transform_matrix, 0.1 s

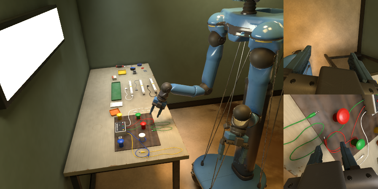R 540 -196 852, 41 -8 -91, 83 -38 41, 46. L 339 431 943, 31 26 -91, 93 -27 24, 94. Base. Camera 856 1098 1706, -16 -87 -46, -97 22 -7
right matrix: 0.382 0.829 0.409 0.540 0.920 -0.384 -0.080 -0.196 0.090 0.406 -0.909 0.852; gripper: 0.046
left matrix: 0.177 0.933 0.315 0.339 0.927 -0.265 0.265 0.431 0.330 0.245 -0.912 0.943; gripper: 0.094
base: 0.000 0.000 0.000

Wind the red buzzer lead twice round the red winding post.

right matrix: 0.382 0.829 0.408 0.540 0.920 -0.384 -0.080 -0.196 0.091 0.406 -0.909 0.847
left matrix: 0.177 0.933 0.314 0.339 0.927 -0.265 0.264 0.431 0.330 0.244 -0.912 0.939
